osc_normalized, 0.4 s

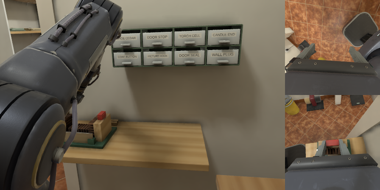R 660 -18 102, 12 61 -79, 98 -20 0, 39. L 339 249 252, 9 1 -100, -77 -63 -8, 110. Camera -137 -355 395, 96 2 -29, 1 -100 -4

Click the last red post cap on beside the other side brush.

[-0.003, -0.003, -0.068, 0.000, 0.000, 0.000, 0.55, -0.003, 0.000, 0.001, 0.000, 0.000, 0.000, -1.00]
